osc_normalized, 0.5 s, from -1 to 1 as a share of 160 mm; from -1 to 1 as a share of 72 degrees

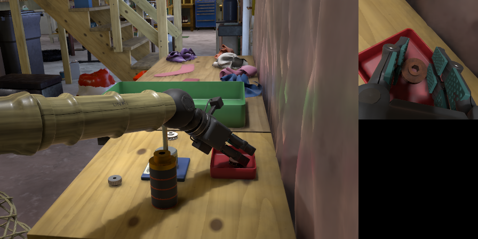R 917 -186 42, 67 38 -63, 50 -87 0, 40. Base. Camera 773 -1020 418, 0 95 -33, 100 -1 -4

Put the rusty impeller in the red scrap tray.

[0.003, -0.004, -0.036, -0.001, 0.004, 0.001, 0.45, 0.000, 0.000, 0.000]
